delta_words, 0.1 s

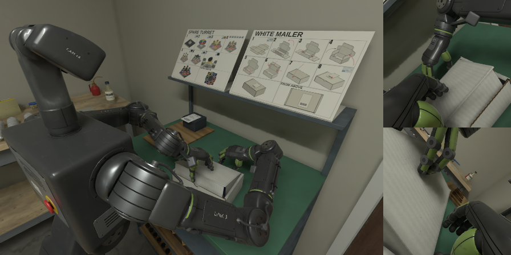R 153 562 660, -22 93 29, -81 -34 48, 43, tips 15 18 125, 21 76 126, 4 76 125, -12 76 122, -28 78 109. L 31 504 550, 9 99 5, -80 11 -59, 74, tips 15 -8 126, 21 -97 127, 4 -96 125, -12 -96 122, -28 -96 106. Base. Camera 1501, -1 48 88, 100 1 0

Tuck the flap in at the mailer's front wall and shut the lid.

R right 0 open 1t500501500i501501500m500500500r500500500l500500500 L left 4 up 1 near 2 tipnear 2 tipleft 2 close 3t500498499i500501500m500502500r500501500l500501501 B500500500
